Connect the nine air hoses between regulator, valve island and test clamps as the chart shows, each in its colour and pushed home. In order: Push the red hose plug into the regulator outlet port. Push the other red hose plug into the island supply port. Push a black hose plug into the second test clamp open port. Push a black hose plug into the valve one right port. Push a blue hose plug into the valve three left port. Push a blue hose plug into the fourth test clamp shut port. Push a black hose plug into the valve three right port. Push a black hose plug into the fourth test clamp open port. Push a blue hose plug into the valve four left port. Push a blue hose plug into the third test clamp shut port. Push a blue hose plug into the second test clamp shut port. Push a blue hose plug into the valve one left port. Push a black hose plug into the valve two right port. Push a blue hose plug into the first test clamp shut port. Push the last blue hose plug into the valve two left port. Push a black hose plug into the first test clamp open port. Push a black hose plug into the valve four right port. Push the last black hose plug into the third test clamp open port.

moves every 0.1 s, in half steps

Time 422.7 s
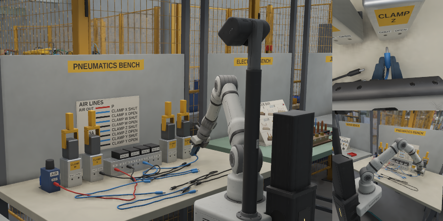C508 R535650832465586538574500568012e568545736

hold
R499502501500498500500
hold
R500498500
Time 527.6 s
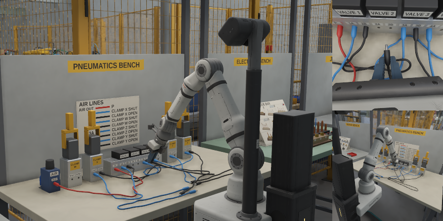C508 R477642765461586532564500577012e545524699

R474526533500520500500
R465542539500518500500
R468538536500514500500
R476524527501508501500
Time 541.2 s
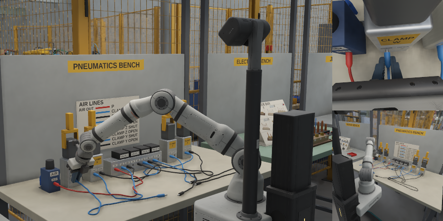C508 R396650710465586537572500569012e497555675

R486500517
R482500522
R479500524
R482500522
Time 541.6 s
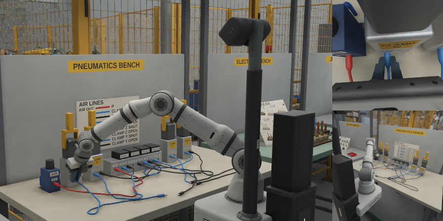C508 R395650711466587537573499569013e496557676

hold
hold
R490500513
R496500507
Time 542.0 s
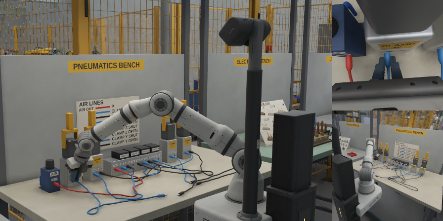C508 R395650711466587537573499569012e496557676

R500500503
R504500499
hold
hold
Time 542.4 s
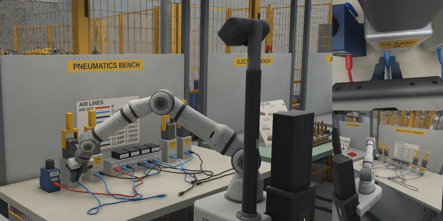C508 R395650711464585538572500569012e497556675

R504498499500502500512
hold
hold
hold
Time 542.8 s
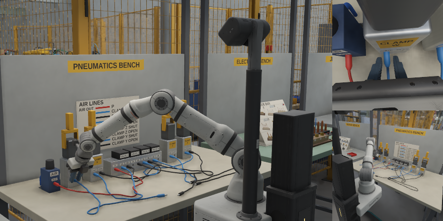C508 R396650711464585538573500568024e497555675

R501498499
R504480496
R510456490
R521432484500504500500
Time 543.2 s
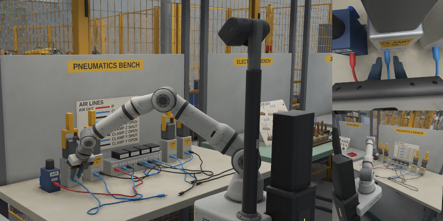C508 R397644709464585538573500568024e499553674

R534422480500510500500
R548444479500522500500
R559478479501534499500
R563500483500540497500
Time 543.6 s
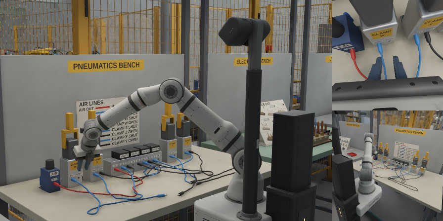C508 R407635705472585544584500554024e506543670

R563504483499540499500
R565506485500540500500
R565506485500540500500
R565506485500540500500
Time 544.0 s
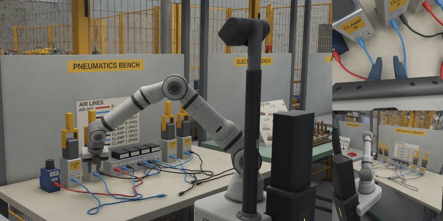C508 R421636702485586550596500528024e509540667

R565506485499540499500
R563506483499540499500
R563506483499540499500
R563504483500540500500
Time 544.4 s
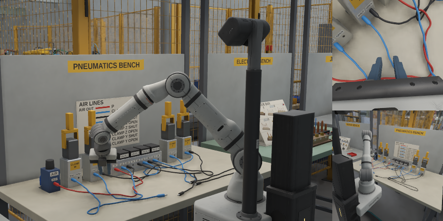C508 R434637699500586551600500499024e512537665

R565504485500540500500
R566508483499540499500
R563506483499540499500
R563506483500540500500
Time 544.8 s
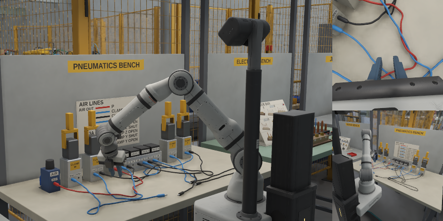C508 R447639695514586548596500471024e514534664

R563506483500540500500
R565506482500540500500
R565504482499540499500
R563506483499540499500
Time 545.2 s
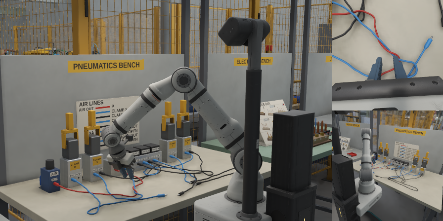C508 R461640691528586542583500445024e517532664

R565506485499540499500
R563506483500540500500
R565504482500540500500
R565506482500540500500
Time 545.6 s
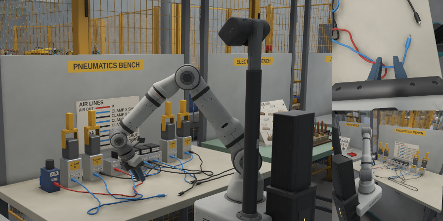C508 R474641688538587532564500423024e521529665

R563506483500540500500
R558504483500536500500
R552504486499532499500
R539504488499526499500
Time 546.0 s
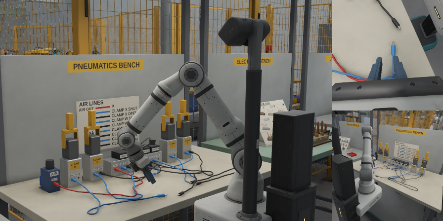C508 R486643685545587521543500410024e525527666

R527502492500518500500
R513500496
R506500500500502500500
R500500500
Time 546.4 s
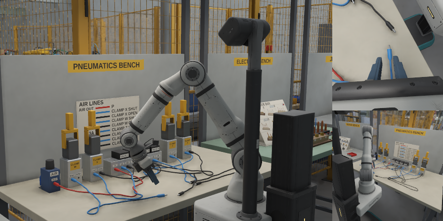C508 R489643684546587519538500407024e526526667

hold
hold
hold
R509514503
R517530503
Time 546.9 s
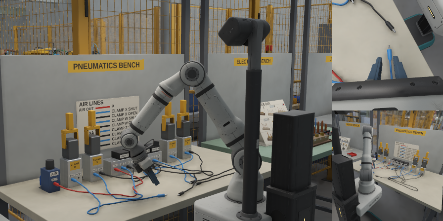C508 R490645684546587519538500407024e526526667

R526546502
R528554502
R518552501
R507542501
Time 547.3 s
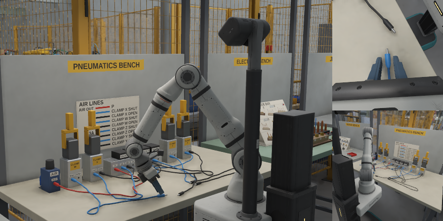C508 R494655685546587519538500407024e522529668

R501530499
R500520500499502501500
R500512500
hold
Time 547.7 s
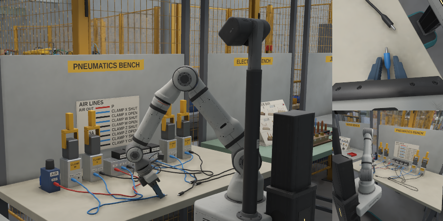C508 R494658685546587518537500407024e519531668

hold
R500506500500500500476
hold
hold
hold
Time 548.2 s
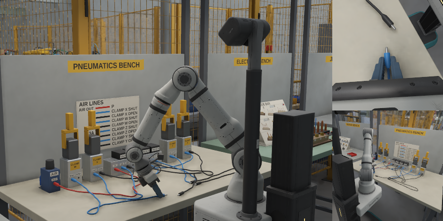C508 R494658685546587519537501407013e519531668

hold
hold
R500494500499496499500
R499474499499494499500
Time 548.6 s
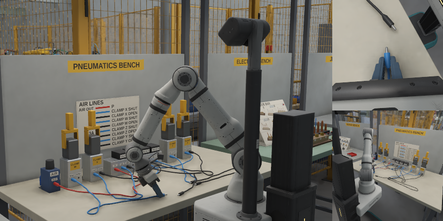C508 R494658685546587519538500408012e519531668

R493444502500486500500
R489420509500478500500
R485424521500470500500
R484450540500464500500
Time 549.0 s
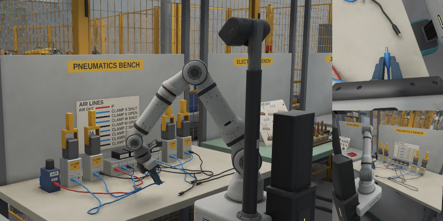C508 R491643688542587526554500416012e528524666

R483476553501462499500
R484490560501460499500
R483498561501460499500
R484500560501460499500
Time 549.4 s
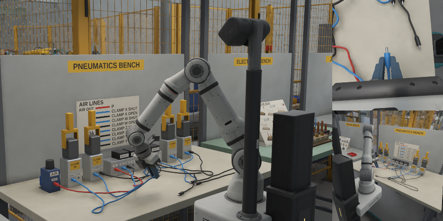C508 R488641700534586538575499434012e531523668

R483500561501460499500
R484500560501460501500
R484500560501462501500
R484498560500462500500
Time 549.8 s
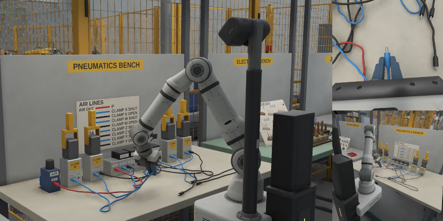C508 R484642713522586546591500458012e532523671

R483498561500460500500
R484498560501460501500
R484498560503460500500
R483500558503460500500
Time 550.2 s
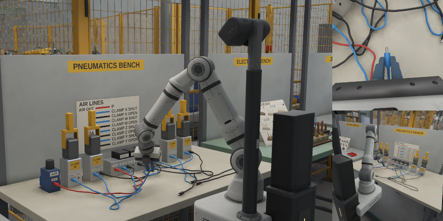C508 R481641726508585551599499485012e535522676

R484500560501462501500
R484498560501462501500
R484498560500460500500
R483500558500460500500
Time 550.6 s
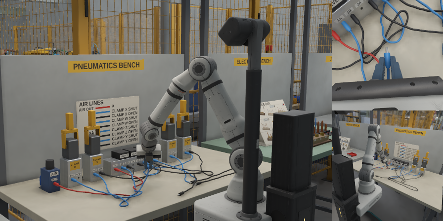C508 R477641738493585552599500514012e537522681

R483500558501462501500
R484498560501462501500
R484498560501460501500
R484498560501460501500
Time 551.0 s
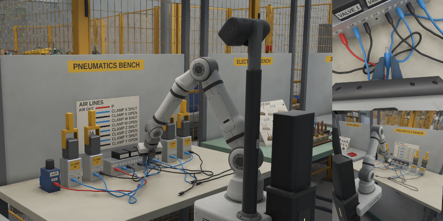C508 R474641750478585548591500541012e539523687

R481502560501462501500
R478508560501464501500
R474522556501466501500
R468538550501472501500
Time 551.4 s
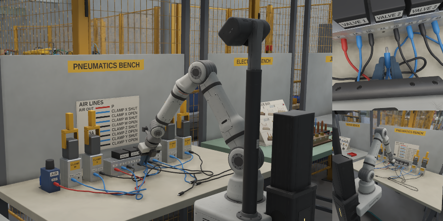C508 R469645762466584542578500562012e538526696

R465540542501480501500
R471528533500488500500
R482512522
R493502510500498500500
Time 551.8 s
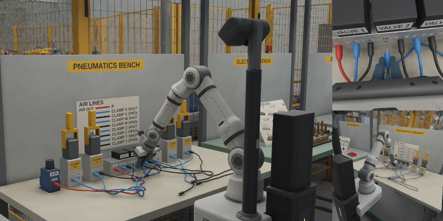C508 R464650768463584539573500568012e533532703

hold
R500498500
hold
R494500506
R486500514500498497500
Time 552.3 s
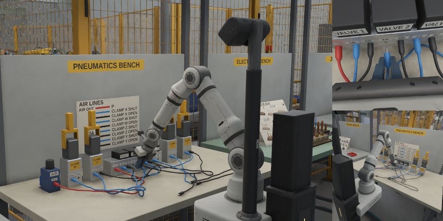C508 R463650769463584539573500568012e532533704

R482498519497498497500
R483498517
R490500513
R493500510
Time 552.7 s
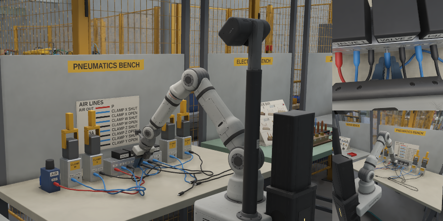C508 R460650771464586537572500569012e531535705

hold
hold
hold
R493500510
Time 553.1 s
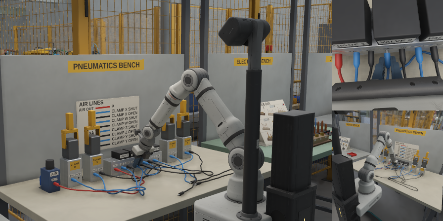C508 R460650772464586537572500569012e531535706

R488500516
R482500522
R479500524
R482500522
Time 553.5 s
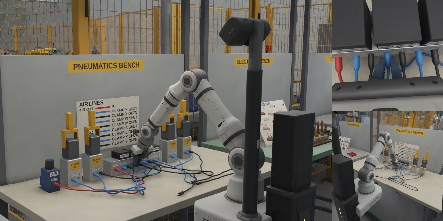C508 R459650773466587536573500569012e530536707

hold
hold
R490498513
R496498507
R500498503
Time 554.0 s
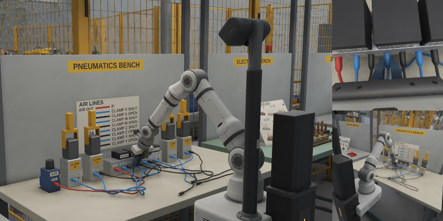C508 R459650773465586536573500569012e530536706

R504498499
hold
hold
R504498499501500499512
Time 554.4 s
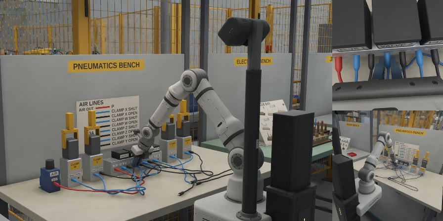C508 R459650773464585537573500569012e530536706

hold
hold
hold
R501496499
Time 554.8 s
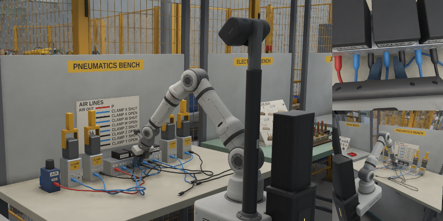C508 R459650773465585538572500569024e530535706

R504480496
R510456490
R518432478500496500500
R526424470499492501500
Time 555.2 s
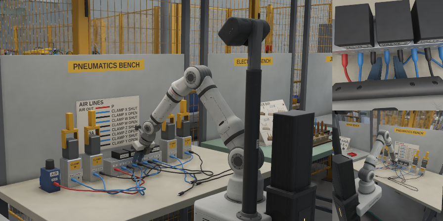C508 R461642770464585538572500570024e535531702

R532446461499482501500
R536478454497472500500
R536498451497466500500
R537502450497464500500
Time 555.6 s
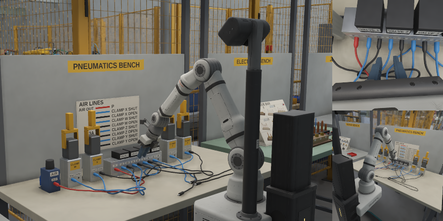C508 R468635761457586529559501581024e544523696

R540504447497464500500
R539506446496462501500
R540506444496460501500
R543506444496460501500
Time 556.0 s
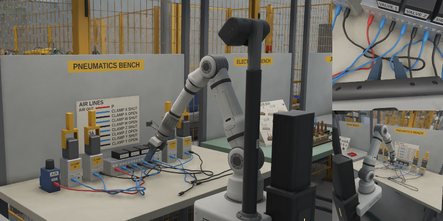C508 R476636750451586515535504594024e550520693

R541508443497460500500
R541506443497460500500
R541506443496460499500
R543506444496460499500
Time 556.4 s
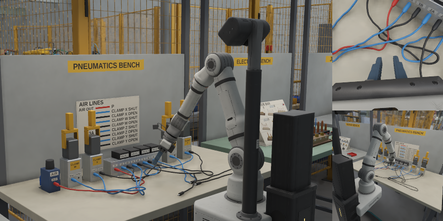C508 R485637738448586499507506600024e555518691

R543508444496460499500
R544508443496460499500
R543506441496460499500
R541504443496460499500
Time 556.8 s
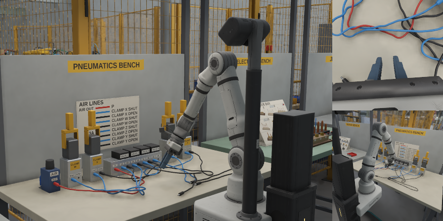C508 R494639726452586482479508597024e558517690

R543506444496460499500
R543508444497460497500
R543506444497460497500
R541506443497460497500
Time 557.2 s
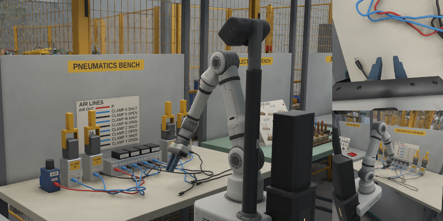C508 R503640715460586468452510587024e560516688

R543506444497460497500
R544506443497460497500
R541504446497462497500
R540504450497466497500
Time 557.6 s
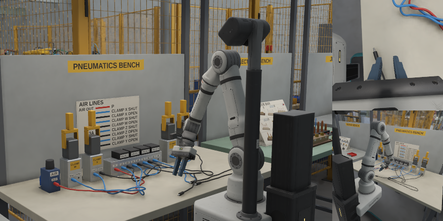C508 R512641703472586457430512570024e561515686

R533504460499470499500
R525504468499478499500
R514502480499486499500
hold
